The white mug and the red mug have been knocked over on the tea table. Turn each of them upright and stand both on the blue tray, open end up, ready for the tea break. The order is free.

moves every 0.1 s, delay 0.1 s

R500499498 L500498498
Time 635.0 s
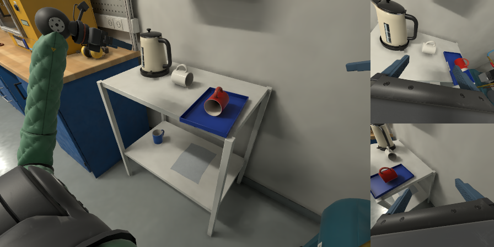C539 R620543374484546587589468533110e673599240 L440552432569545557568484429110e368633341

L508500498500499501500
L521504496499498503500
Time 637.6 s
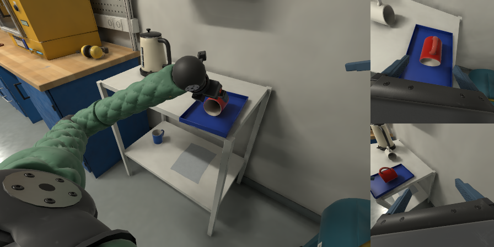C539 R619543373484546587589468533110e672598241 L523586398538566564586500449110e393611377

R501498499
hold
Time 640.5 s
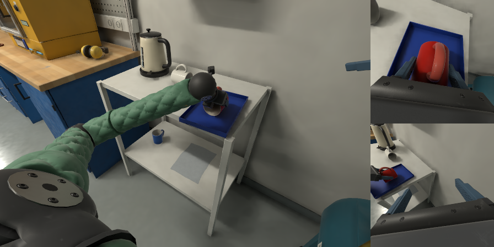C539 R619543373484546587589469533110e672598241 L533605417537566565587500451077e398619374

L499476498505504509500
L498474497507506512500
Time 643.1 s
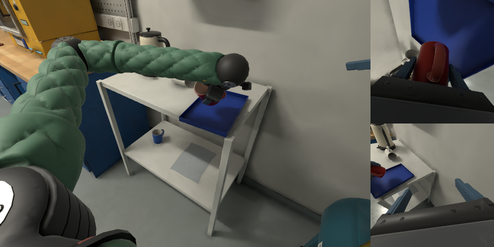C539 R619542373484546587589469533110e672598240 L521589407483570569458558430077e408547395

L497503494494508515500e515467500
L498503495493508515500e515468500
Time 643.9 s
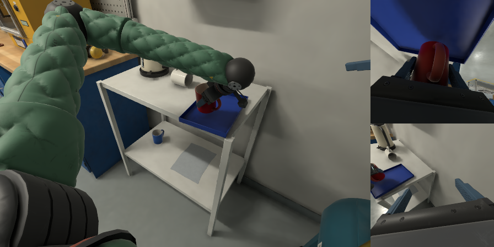C539 R619543373484546587589469533110e672598240 L519596405468575558423515438077e415525394

L499515497494506507500e511506504
L500509498496503504500e509504503
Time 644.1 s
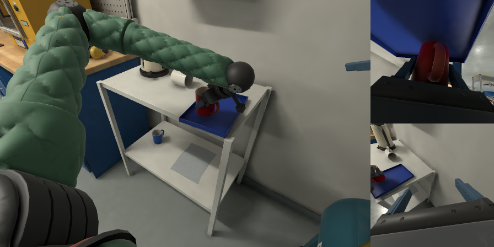C539 R619543373484546587589469533110e672598240 L518600404466575556418505443077e417526394

hold
hold
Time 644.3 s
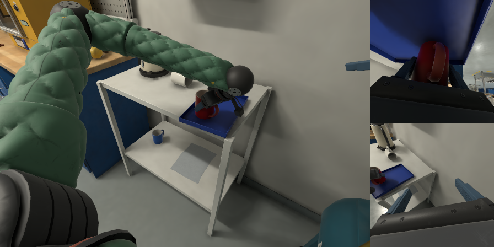C539 R619543373484546587589469533110e672598240 L518602404465576554417500445077e418526395

hold
hold
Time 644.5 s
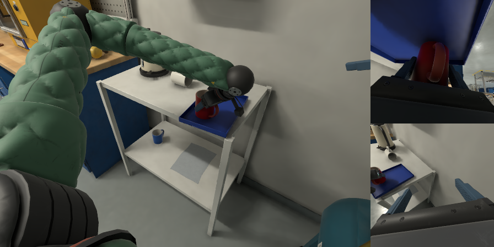C539 R619543373484546587589469533110e672598240 L518602404465576554417500445077e418526394

hold
L501498498
hold
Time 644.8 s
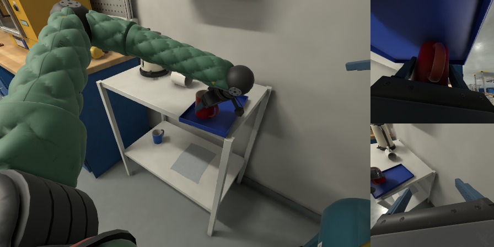C539 R619543373484546587589469533110e672598240 L518602404465576554417500445077e418526395

L501498498
hold
hold
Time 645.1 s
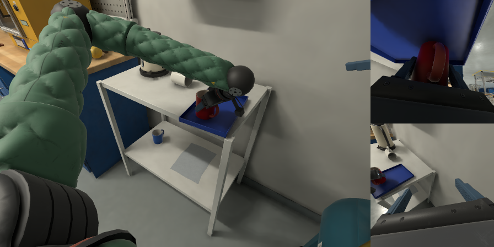C539 R619543373484546587589469533110e672598240 L519602404465576554417500445077e418526395

hold
L500498499
L500501499
L500503498
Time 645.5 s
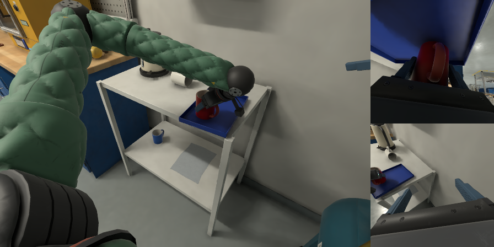C539 R619543373484546587589469533110e672598240 L519603404465576554417500445077e418526395

L500503498
L500503498
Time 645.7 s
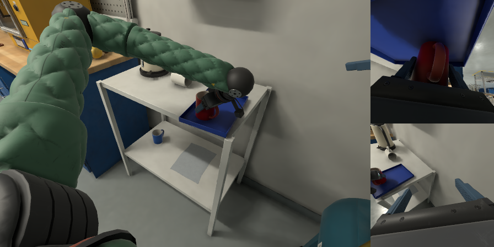C539 R619543373484546587589469533110e672598240 L519604404465576554417500445077e418527395

L500498498
hold
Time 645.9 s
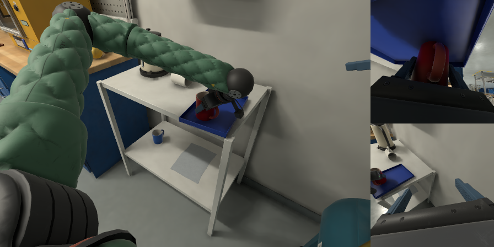C539 R619543373484546587589468533110e672598240 L519604404465576554417501445077e419527395

hold
L500498499
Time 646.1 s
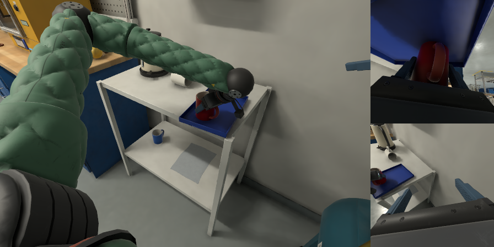C539 R619543373484546587589469533110e672598240 L519604404465576554417500445077e418527395

hold
hold
L500498499500500500533
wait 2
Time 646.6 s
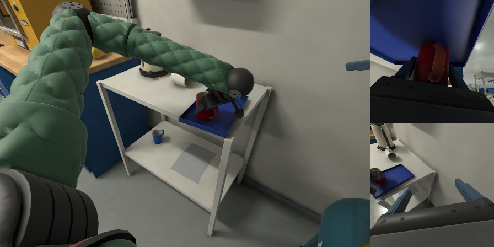C539 R619543373484546587589469533110e672598240 L519604404465576554417500445077e418527395

hold
hold
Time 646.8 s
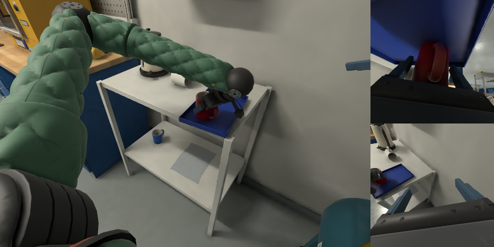C539 R619543373484546587589469533110e672598240 L519604404465576554417500445102e418527395

hold
L501497498
L504488492501500501500
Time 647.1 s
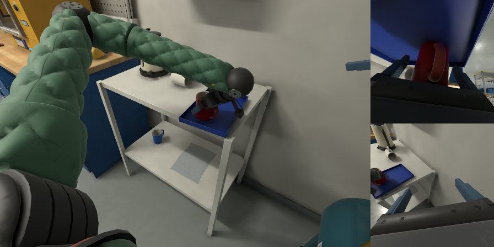C539 R619543373484546587589469533110e672598240 L519604404465576554417500445110e418527395

L508477486
L510465484503498501500
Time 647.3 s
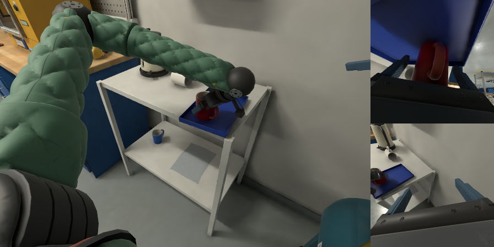C539 R619543373484546587589468533110e672598240 L519602403464576554417500445110e420526395

L508457487505497501500e517478498
L498460505507495502500e511463491
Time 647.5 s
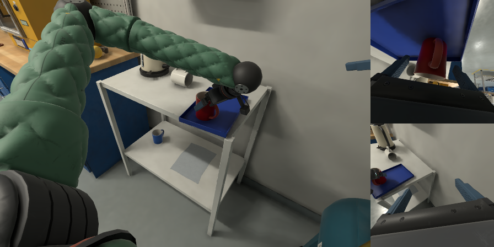C539 R619543373484546587589469533110e672598240 L521595400463575555417501444110e422523395

L484467526509493503500e501456485
L475477540509492503500e492472488
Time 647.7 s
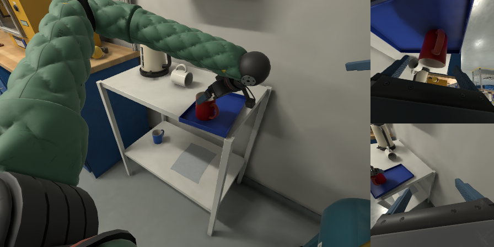C539 R619543373484546587589469533110e672598240 L521587400460571558419503441110e423515393

L472489547508493502500e487493494
R499499500 L475497550508493502500
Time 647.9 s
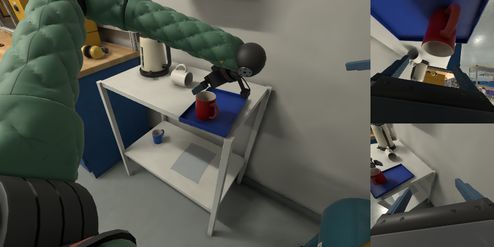C539 R619543373484546587589469533110e672598241 L516581409455566560423505437110e420507390

L479498552508493502500
L488497553508492501500
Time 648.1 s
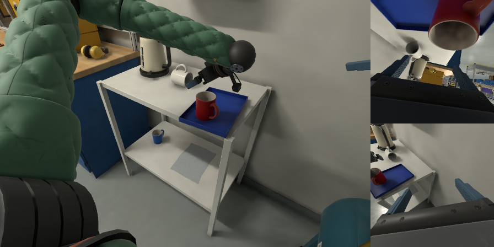C539 R619543373484546587589468533110e672598241 L511581420451562561426508433110e417508389

L497497552507492500500
L507499551506492499500
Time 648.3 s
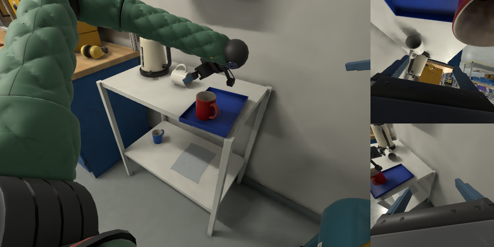C539 R619543373484546587589468533110e672598240 L508580432447558561430511429110e417509389

L514502550506492498500
L510508545505493498500
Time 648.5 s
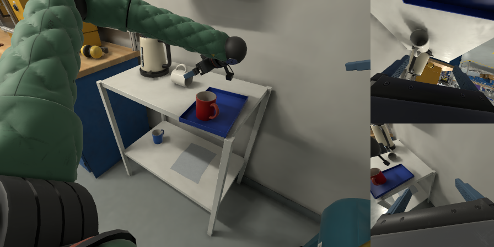C539 R619543373484546587589468533110e672598240 L509580443443556560435514425110e421510390

L501515539504494498500e523519511
L493518529503496499500e513520509
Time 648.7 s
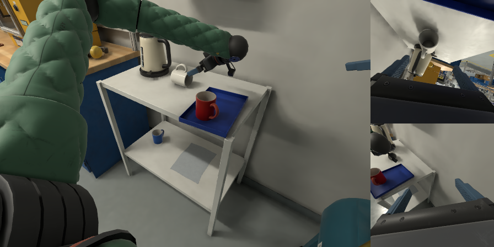C539 R619543373484546587589469533110e672598240 L511582454440555558440518422110e426512392

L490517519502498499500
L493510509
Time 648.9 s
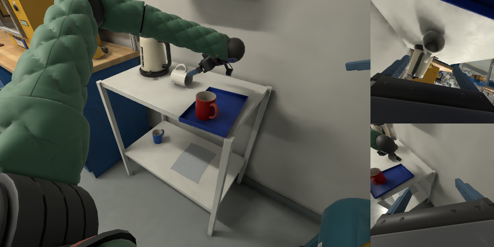C539 R619543373484546587589469533110e672598240 L509586460438554557443520420110e427515394

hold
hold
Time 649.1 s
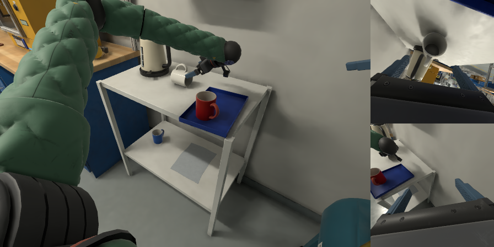C539 R619542373484546587589468533110e672598240 L508589463438554557444521420110e427517394

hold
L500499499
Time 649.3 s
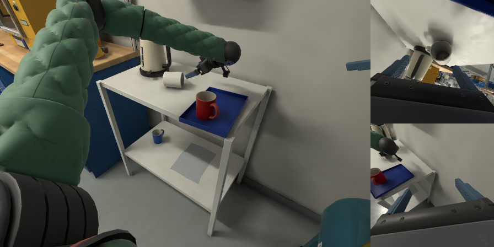C539 R619542373484546587589468533110e672598240 L508589463439554557444521420110e427517394

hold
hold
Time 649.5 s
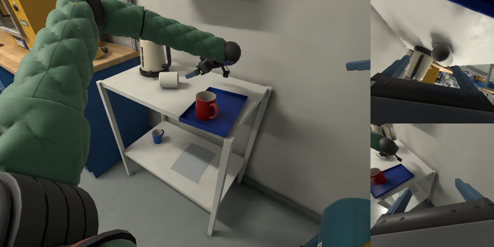C539 R619543373484546587589469533110e672598240 L508589463439554557444521420110e427517394

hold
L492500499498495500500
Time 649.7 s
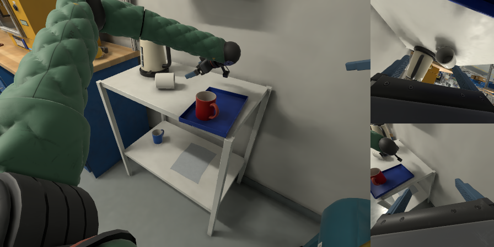C539 R619543373484546587589469533110e672598240 L508589463439554557444521420110e427517394

L483502501496490500500
L478503503495487500500
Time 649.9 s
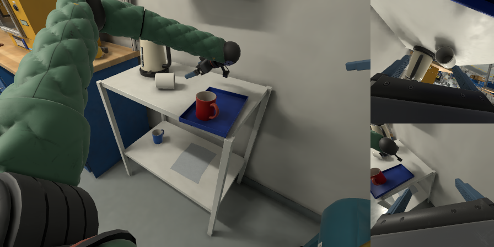C539 R619542373484546587589469533110e672598240 L506589463437555555446520418110e426518394

L475504503494486499500
L474504503494485499500
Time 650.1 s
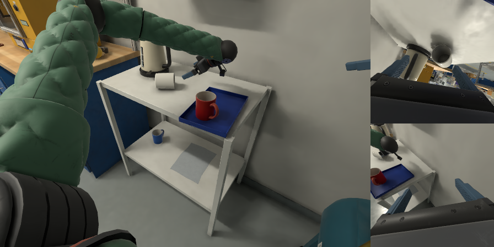C539 R619543373484546587589469533110e672598240 L501591464432557546454516413110e426519395

L473505503494485499500
L473505502493485498500
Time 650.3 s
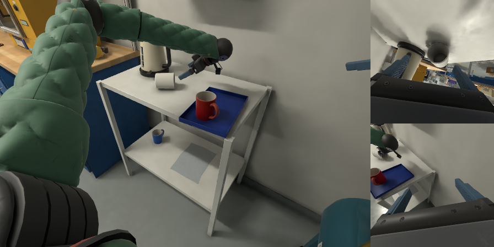C539 R619543373484546587589469533110e672598240 L496592465428560535465512407110e424521395

L472505503493484497500
L472506503495484497500
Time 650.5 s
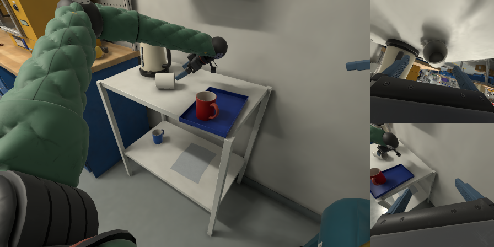C539 R619543373484546587589469533110e672598240 L490594466426562524475508403110e422524395

L472508502495485497500
L473511502496489497500
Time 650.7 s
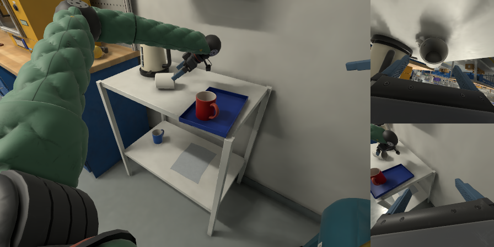C539 R619542373484546587589468533110e672598240 L484595467425565512488504401110e420526395

L475513501498493498500
L478514499e496510501
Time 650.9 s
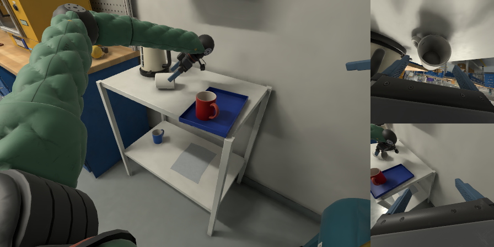C539 R619543373484546587589468533110e672598240 L478598468426567503497501400110e417529395

L482513499e499506501
L487510499500500500500
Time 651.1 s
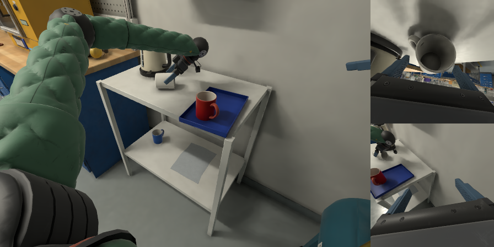C539 R619543373484546587589468533110e673598240 L473602468426568500500500400110e414530394

L490508498
L494503498
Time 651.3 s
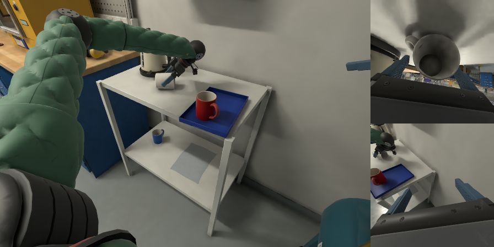C539 R619543373484546587589468533110e673598240 L470605468426568500500500400110e412531394

hold
hold
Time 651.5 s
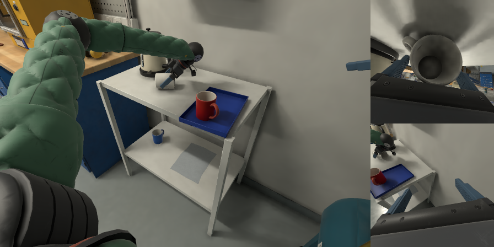C539 R619543373484546587589469533110e673598240 L468606468426568500500500400110e411532393

L501498499
L501498499500500500460
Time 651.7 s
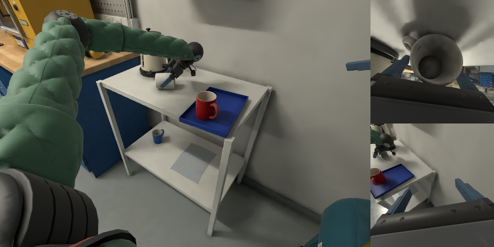C539 R619543373484546587589469533110e673598240 L468606468426568500500500400110e411532393

L500498499500500500460
L500498499500500500460
